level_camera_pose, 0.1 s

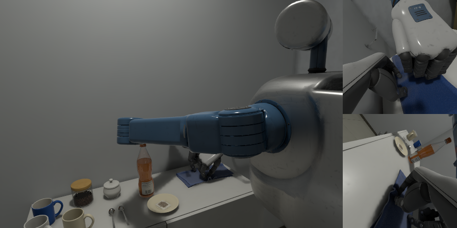R 174 613 1149, -14 94 30, -92 0 -40, 0, tips 22 55 173, 24 79 174, 9 62 98, -14 58 88, -30 57 79. L 138 611 1242, 3 100 -6, -91 0 -41, 20, tips 22 -37 176, 22 -95 178, 9 -62 106, -14 -57 94, -30 -56 85. Camera 636, -1 21 98, 100 5 0
R543653537486594530408500460000t500500500i500500500m500500500r500500500l500500500 L535653560503600494409500459020t500500500i500500500m500500500r500500500l500500500

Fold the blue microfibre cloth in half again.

R543654538486594530408500460000t503526489i504476489m500500496r499500496l501501497 L534654560503600494409500459014t500497500i500505500r500500499l501500500
